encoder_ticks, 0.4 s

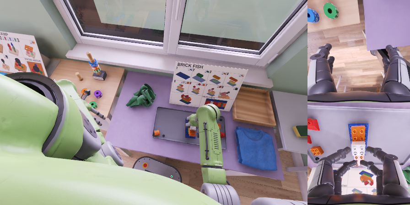R joints -16 -28 50 71 30 -100 -58, 433 -102 95, 16 3 -99, -25 97 -1, 35, tips 19 -26 147, 18 25 147, -18 10 143, -18 -12 143. L joints 58 -48 76 76 48 -131 80, 234 445 197, 0 0 -100, 0 -100 0, 126, tips 18 74 147, 18 -74 147, -18 -74 147, -18 74 147. Torso joints 827. Base. Camera 91 23 895, 43 16 -89, 35 -94 0
1870,1725,2620,2856,2393,906,1390,35,19,-26,147,18,25,147,-18,10,143,-18,-12,143,2710,1503,2912,2913,2592,555,2954,126,18,74,147,18,-74,147,-18,-74,147,-18,74,147,827,0,0,2048

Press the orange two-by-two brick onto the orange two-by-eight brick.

1940,1729,2656,2863,2435,843,1344,38,18,-27,147,18,27,147,-18,26,146,-18,-26,147,2709,1503,2912,2913,2591,555,2954,126,18,74,147,18,-74,147,-18,-74,147,-18,74,147,827,0,0,2048
